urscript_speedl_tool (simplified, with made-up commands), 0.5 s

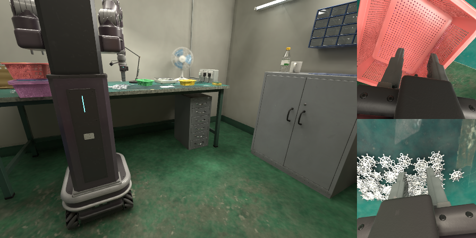R -478 144 1458, 1 100 0, 38 0 -92, 34. L -920 -50 1142, 0 100 0, 79 0 61, 42. Base. Camera 963, 1 32 95, 100 -2 0

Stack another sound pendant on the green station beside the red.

right: speedl(in_tool([-0.167, -0.041, 0.000, -0.01, -0.01, -1.77]), a=5)
right: rq_move(179)
left: speedl(in_tool([0.000, -0.001, 0.000, 0.00, 0.00, 0.00]), a=5)
left: rq_move(141)
set_base([0.000, 0.000, 0.000])
